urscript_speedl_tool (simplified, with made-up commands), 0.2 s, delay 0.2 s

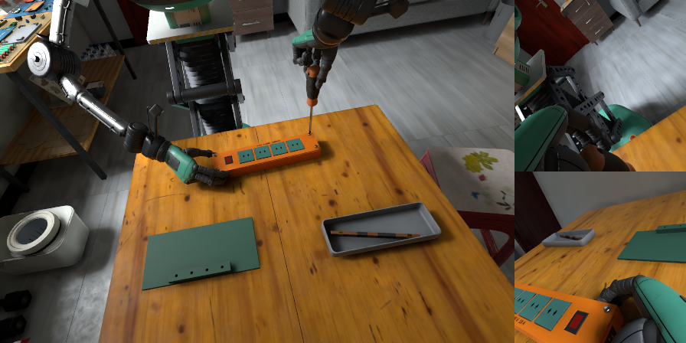R -162 532 477, 76 55 34, 40 1 -92, 68, tips 15 7 125, 24 91 125, 6 90 125, -10 43 56, -22 42 51. L 99 343 554, -7 100 3, 21 4 -98, 24, tips 16 -28 124, 23 -65 125, 6 -67 126, -10 -43 56, -21 -38 54. Base. Camera 1237, -8 77 64, 99 10 0

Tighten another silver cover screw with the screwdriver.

right: speedl(in_tool([0.000, 0.000, 0.000, 0.00, 0.00, 0.00]), a=5)
right: rq_move(112)
right: set_thumb([0.000, 0.000, 0.000])
right: set_index([0.000, 0.000, 0.000])
right: set_middle([0.000, 0.000, 0.000])
right: set_ring([0.000, 0.000, 0.000])
right: set_little([0.000, 0.000, 0.000])
left: speedl(in_tool([-0.001, -0.002, -0.027, -0.01, -0.02, -0.27]), a=5)
left: rq_move(232)
left: set_thumb([0.000, 0.000, 0.000])
left: set_index([0.000, 0.000, 0.000])
left: set_middle([0.000, 0.000, 0.000])
left: set_ring([0.000, 0.000, 0.000])
left: set_little([0.000, 0.000, 0.000])
set_base([0.000, 0.000, 0.00])
